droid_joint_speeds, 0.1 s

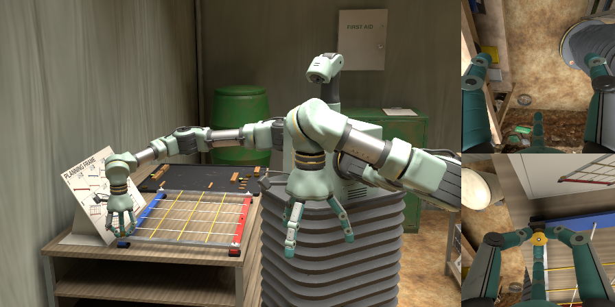R joints 83 44 -95 61 -119 95 -30, 595 -402 55, 0 -1 -100, -95 -31 0, 20, tips 0 -18 145, 16 9 145, -15 10 145. L joints 119 72 -90 108 -132 148 -111, 382 416 328, 0 0 -100, 0 -100 0, 142, tips 0 82 147, 71 -41 147, -71 -41 147. Torso joints 357. Base. Camera 903 1160 743, -41 -88 -26, -90 43 -2

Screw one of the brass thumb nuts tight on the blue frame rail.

[0.00, -0.09, 0.00, -0.08, 0.00, 0.01, 0.01, 0.96, 0.000, 0.000, 0.000, 0.000, 0.000, 0.000, 0.000, 0.000, 0.000, 0.00, 0.00, 0.00, 0.00, 0.00, 0.00, 0.00, 0.00, 0.000, 0.000, 0.000, 0.000, 0.000, 0.000, 0.000, 0.000, 0.000, 0.000, 0.000, 0.000, 0.00]
